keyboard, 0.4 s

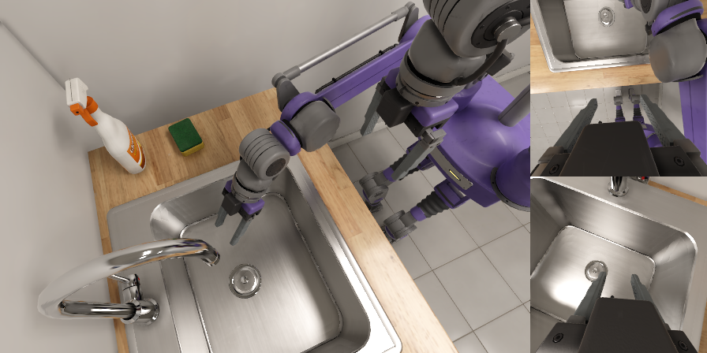R -110 626 175, -39 86 -34, -66 0 75, 46. L 175 386 237, 0 100 0, -39 0 92, 80. Camera 1560, -3 89 45, 100 4 0

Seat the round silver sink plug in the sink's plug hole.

esc
